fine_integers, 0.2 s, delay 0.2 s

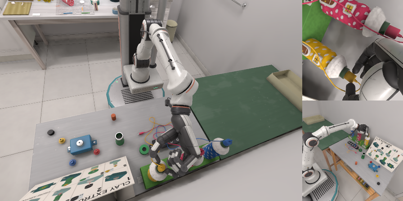R 829 -195 211, 43 -82 -38, 78 55 -31, 14, tips 24 41 154, 24 92 156, 9 62 106, -14 57 94, -31 55 85. Base. Camera 860 -307 698, -50 30 -81, 34 93 13
82931,-19526,21111,7591,19387,-9153,1431,2431,4137,15437,2434,9217,15640,891,6177,10551,-1390,5743,9391,-3061,5543,8474,0,0,0

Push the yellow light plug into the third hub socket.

77816,-15513,23156,8700,19630,-8451,1411,2426,4139,15438,2393,9181,15623,885,6201,10588,-1393,5747,9410,-3033,5544,8475,0,-1,1
